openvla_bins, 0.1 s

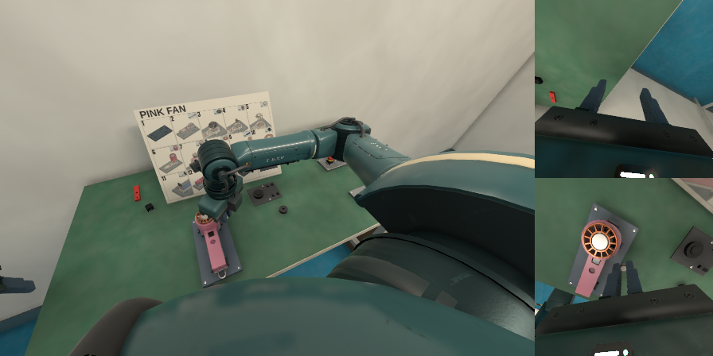R -114 102 497, -10 64 76, 44 -66 61, 11. L -482 222 329, -24 50 83, -74 46 -49, 60. Base. Camera 502, 0 -71 -71

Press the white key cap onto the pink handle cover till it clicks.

123 135 121 124 131 125 1 128 128 128 128 128 128 139 128 128 128
